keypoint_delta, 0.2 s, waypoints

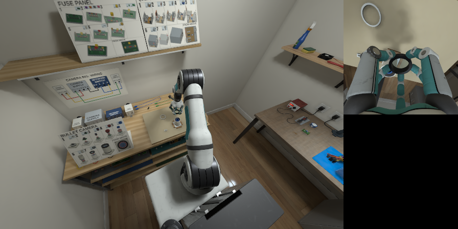R 48 819 707, 0 100 0, 98 0 -20, 49, tips 0 -33 146, 31 -10 146, 19 26 146, -19 27 146, -32 -10 146. Base. Camera 952, 0 78 63, 100 0 0

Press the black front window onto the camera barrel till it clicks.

R503499463514499496485499502t500513495i482506492m489484492r510486492l519506492 B500500500
